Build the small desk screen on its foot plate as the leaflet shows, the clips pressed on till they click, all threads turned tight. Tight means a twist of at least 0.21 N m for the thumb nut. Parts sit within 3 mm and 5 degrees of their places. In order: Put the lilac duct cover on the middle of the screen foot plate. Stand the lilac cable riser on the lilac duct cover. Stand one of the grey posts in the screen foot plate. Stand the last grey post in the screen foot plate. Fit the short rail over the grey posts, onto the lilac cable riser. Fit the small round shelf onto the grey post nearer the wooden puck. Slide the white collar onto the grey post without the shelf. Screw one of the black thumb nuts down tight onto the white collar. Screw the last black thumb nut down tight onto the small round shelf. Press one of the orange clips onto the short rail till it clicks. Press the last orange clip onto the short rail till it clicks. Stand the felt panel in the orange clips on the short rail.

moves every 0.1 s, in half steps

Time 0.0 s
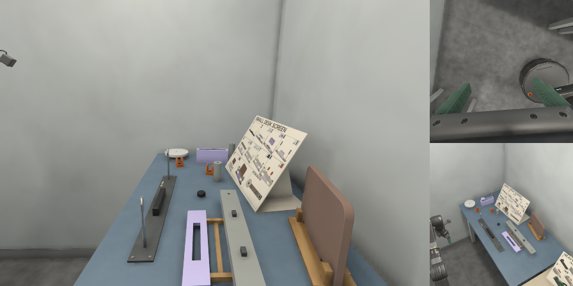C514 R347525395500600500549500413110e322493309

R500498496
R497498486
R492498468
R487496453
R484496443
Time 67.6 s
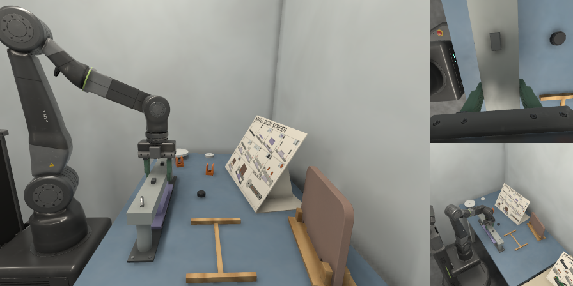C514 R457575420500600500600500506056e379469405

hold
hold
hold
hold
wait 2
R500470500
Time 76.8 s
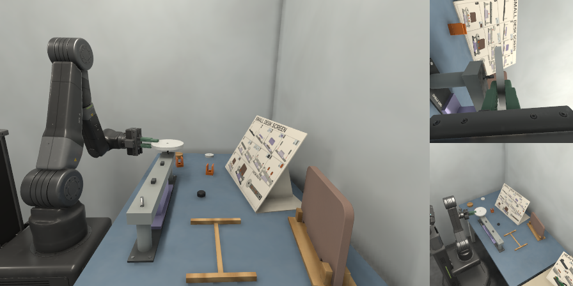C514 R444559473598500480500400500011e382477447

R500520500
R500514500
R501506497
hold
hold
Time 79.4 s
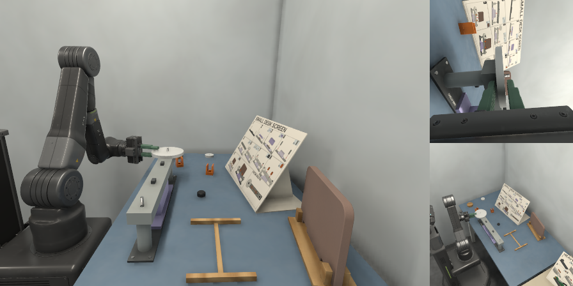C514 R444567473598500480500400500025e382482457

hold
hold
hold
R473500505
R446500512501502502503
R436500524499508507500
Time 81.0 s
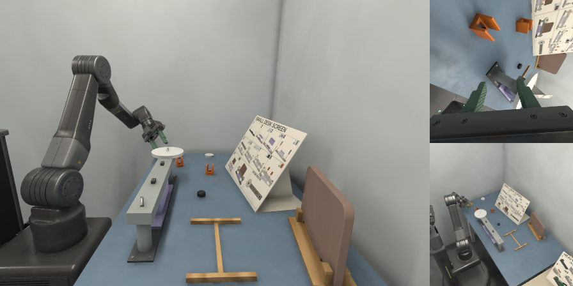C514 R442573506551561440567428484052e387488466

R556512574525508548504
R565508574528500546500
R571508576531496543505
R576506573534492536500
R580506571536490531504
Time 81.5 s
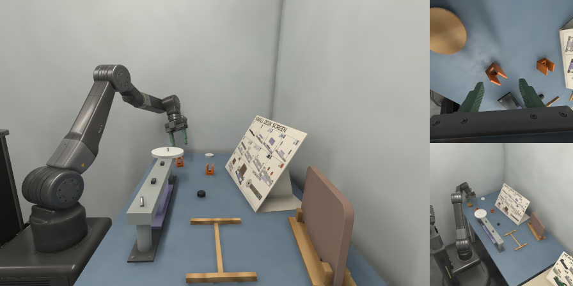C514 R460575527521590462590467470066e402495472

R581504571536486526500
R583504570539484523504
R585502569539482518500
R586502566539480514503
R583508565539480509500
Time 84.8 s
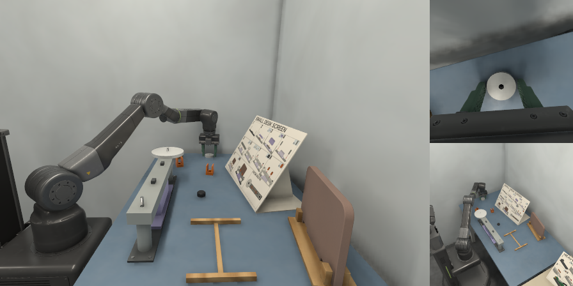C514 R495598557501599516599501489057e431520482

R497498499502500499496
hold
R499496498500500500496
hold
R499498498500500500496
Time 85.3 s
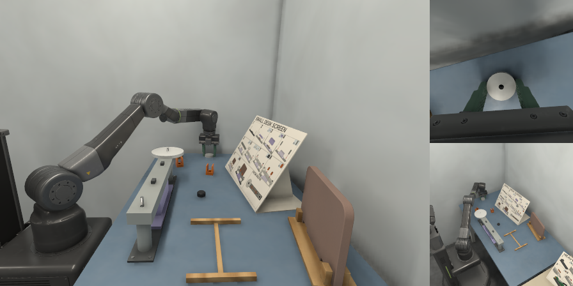C514 R495598558501599517599500489050e431520482

hold
R499498498500500500496
hold
R499498498500500500505
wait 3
R496498497
R495498498
hold
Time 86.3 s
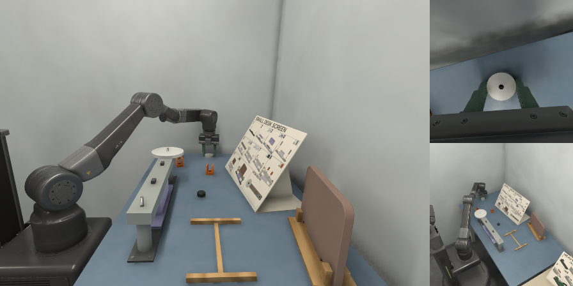C514 R495598558501599517599500489049e431520482

hold
hold
R499472494
R498448483
R498448449
R498466413
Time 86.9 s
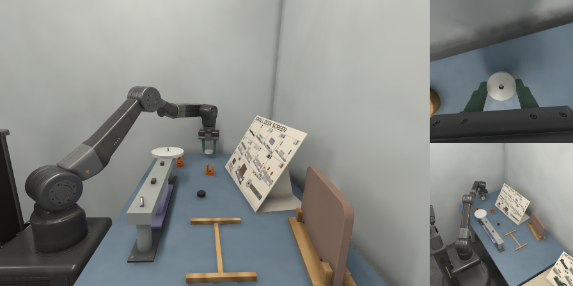C514 R495590550501599517599500488049e430514478

R498474395500502500500
R497476394
R498476395
R498476395
R497476394500502500500
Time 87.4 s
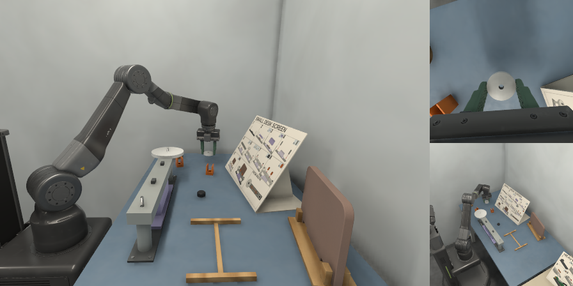C514 R495584522502599517599500487049e426495460

R497476394
R497476394
R498478395497502499500
R500478394
R500478394500502500500
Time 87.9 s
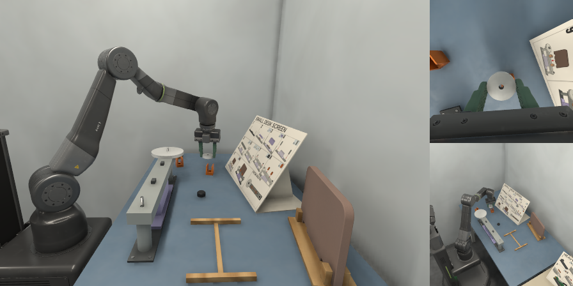C514 R495579494502599517599500486049e421484443

R497476394
R495476395
R493476395498502501500
R491478395
R484478396
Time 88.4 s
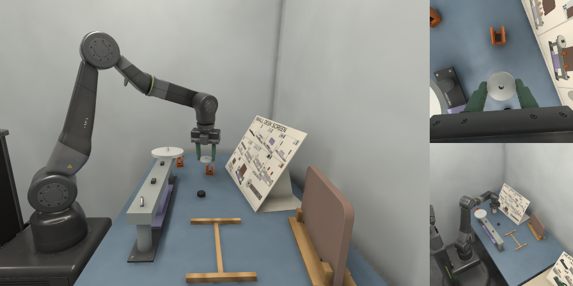C514 R493573466502599517599500484049e414477428

R478478397
R472478397500502500500
R468478399
R465478401
R463480402497502499500
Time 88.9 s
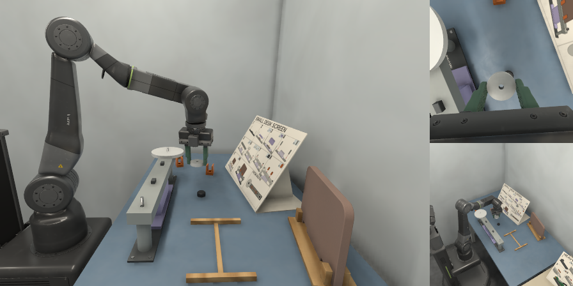C514 R486568439503598517599500483049e402472415

R463480402
R463480402498502501500
R463480402
R462480400
R462480400
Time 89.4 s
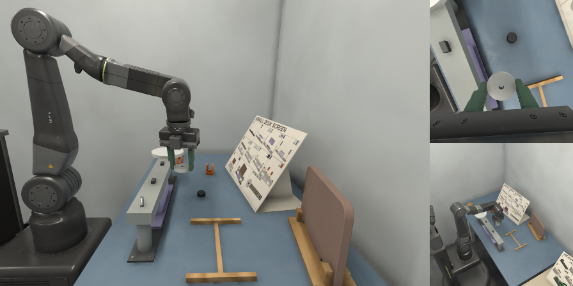C514 R476562412503599517598500482049e389470407

R463480402500502500500
R465480401
R465480401498502501500
R465478401
R465480401
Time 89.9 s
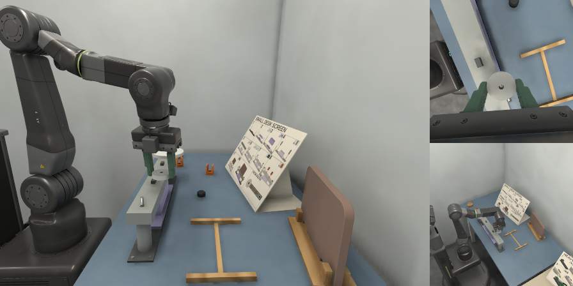C514 R466557386503598517598500481049e382469406

R465480401
R467484409498502501500
R476506436
R488526463
R496522484
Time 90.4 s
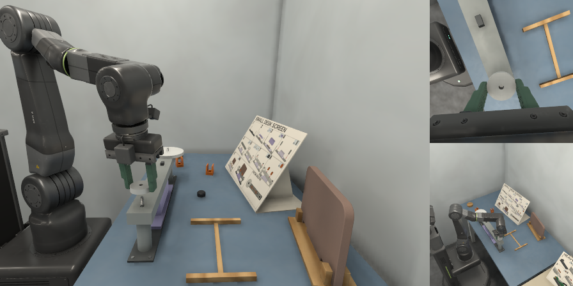C514 R460558368503599517598501480049e383469405

hold
hold
R499500503
R499502503
R499510503
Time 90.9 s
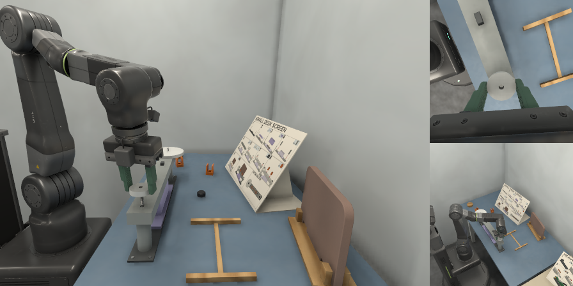C514 R460559368503599516598500480049e384469405

R499520503
R501524502
R500522500
R500520500
R500520500
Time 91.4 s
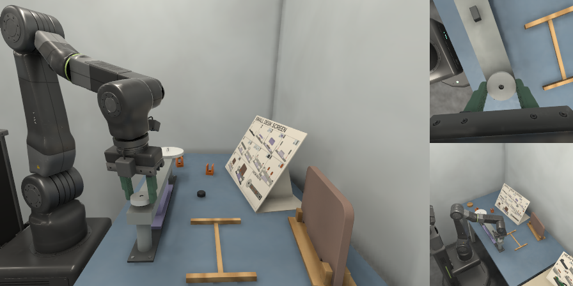C514 R460565368503599517598500480049e386469404

R500520500
R498518501
R498512501
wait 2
R498502501
R499496503
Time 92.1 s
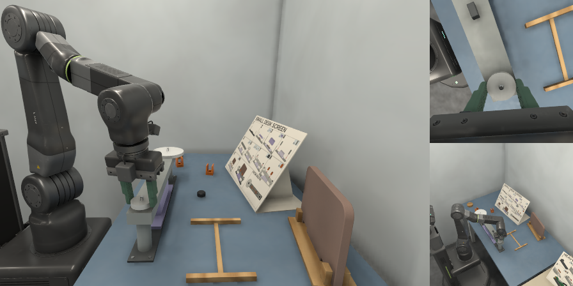C514 R460567368503599517598500480049e387469403

hold
hold
R500504500
R500510500
R498508501
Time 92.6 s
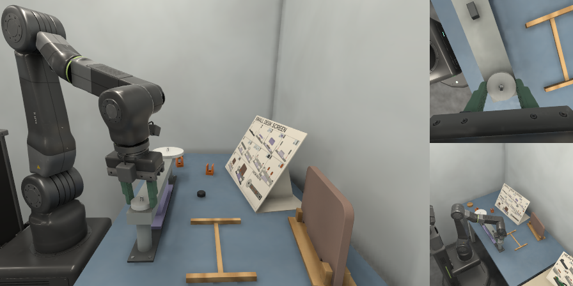C514 R460568369503599517598500480049e387469403

R498502501
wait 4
R501502502
hold
hold
hold
R499502503500500500515
hold
hold
hold
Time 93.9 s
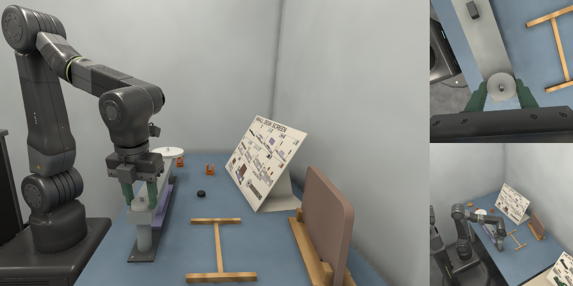C514 R460568369503599517598500480049e387469403

hold
hold
hold
hold
R501472502
R505446509499498498500
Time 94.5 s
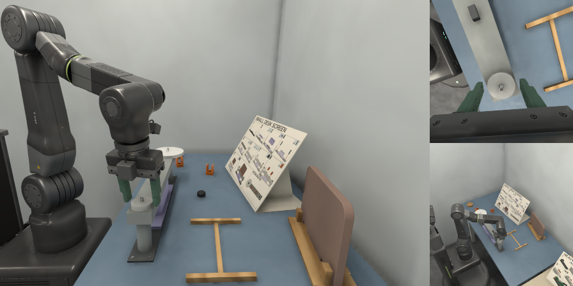C514 R460565369503599516598500480064e386469404

R516442539497490499500
R529454569496482502497
R537464585494480501500
R539468588494478501500
R540474590496476500500
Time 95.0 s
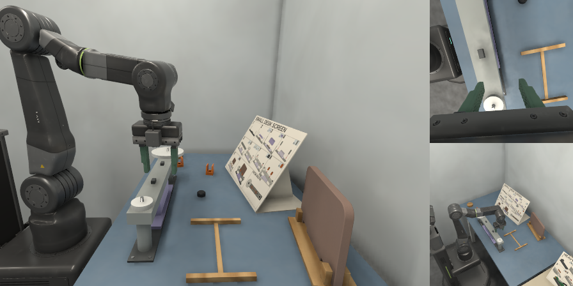C514 R467554386500599512600500495061e382469406

R540482592496476500500
R542500591496478500500
R540520590496478500496
R538542582496480497500
R533560573496482497500
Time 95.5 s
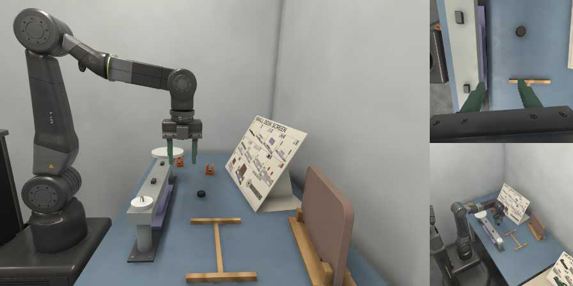C514 R479558412499600506599500517057e390470408

R529572566497482499500
R529576564497484499500
R528576562496484497500
R528574562496484497497
R527574560496484497500
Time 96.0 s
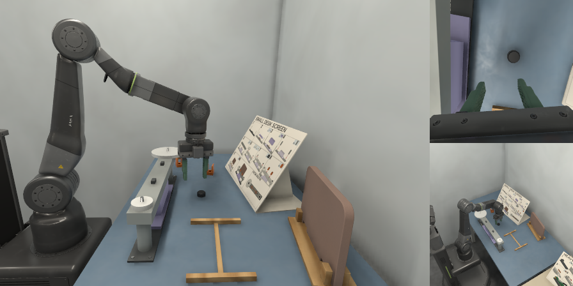C514 R486578429499600502595501532057e406473415

R525572557496486497500
R520558548499488498500
R516542535499492498500
R507522519499496498500
hold
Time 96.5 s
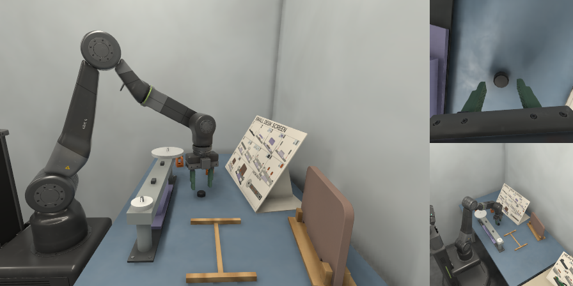C514 R491591439500600500592500540054e418477423

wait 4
R499498498
hold
R499498498
hold
hold
R497514499
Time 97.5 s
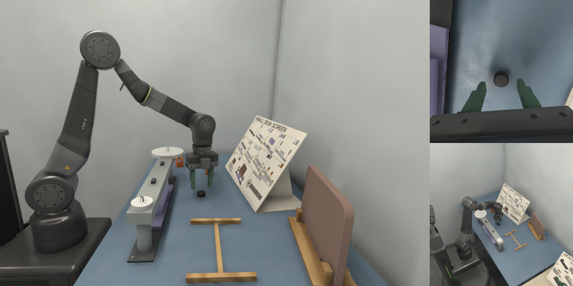C514 R491590438500600500592500540054e418477423

R497532499
R497538499
R499532498
R499518498
hold
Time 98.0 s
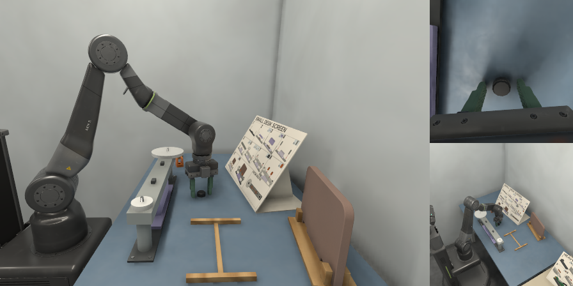C514 R491598438500600500592500540054e422479425

hold
R497498499500500500460
R498498501500500500460
R500498500500500500460
hold
R499500498500500500460
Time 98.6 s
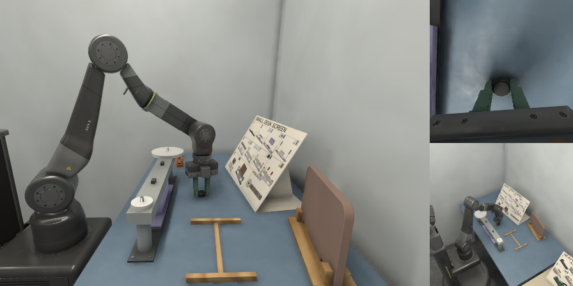C514 R491598438500600500592500540030e422479425

R497500499
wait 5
R494474488500498500500
R485448472500494500500
R476432449502490499500
R470430432500488500500
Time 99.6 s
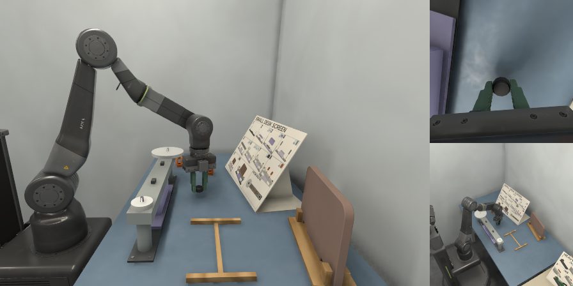C514 R488589433500600500590500543030e414476420

R466428425500488500500
R466430425500488500500
R466430425498486501500
R465432424498486501500
R463436420498486501500
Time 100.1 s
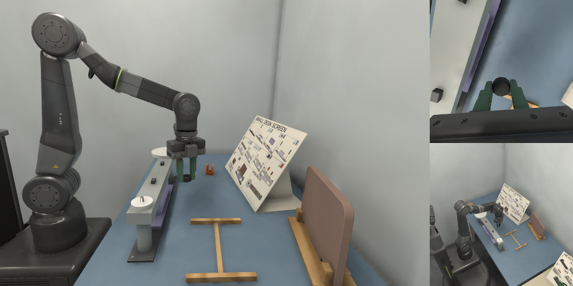C514 R479571412500600500584500554030e397470410

R461442416498486501500
R461452412500484500500
R460460408500484500500
R459468407498484501500
R458474405498482501500
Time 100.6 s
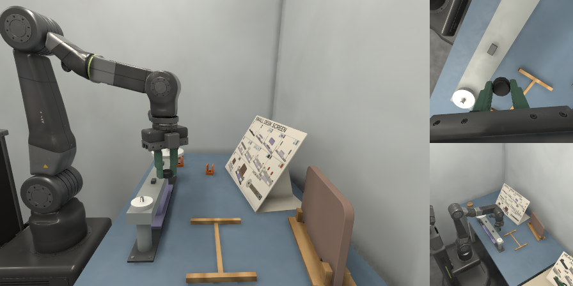C514 R469558389500600501576499566030e383469406

R458478405498482501500
R460482410498484501500
R470502432498488501500
R483522459498494501500
R493522481
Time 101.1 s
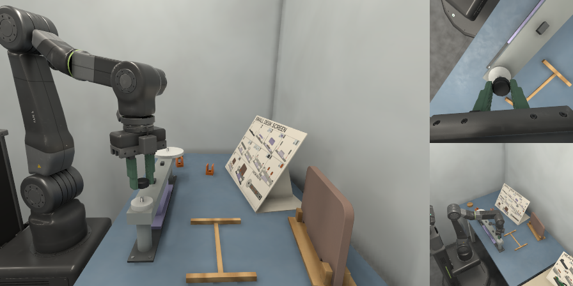C514 R460557369500600500567500574030e381469406

hold
hold
hold
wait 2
R503500501
hold
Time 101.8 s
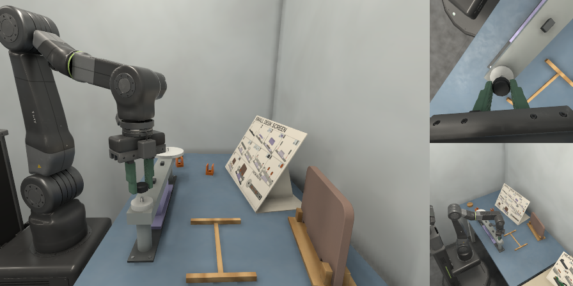C514 R460558368500600500567500574030e381469406

R501500502
hold
hold
R498508501
R498516501
R499518503
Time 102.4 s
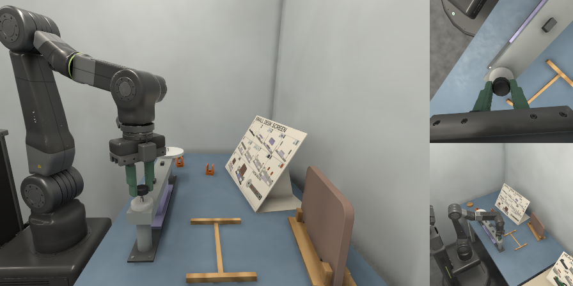C514 R460561368500600500567500574030e382469406

R499516503
R498516501
R500514500
hold
hold
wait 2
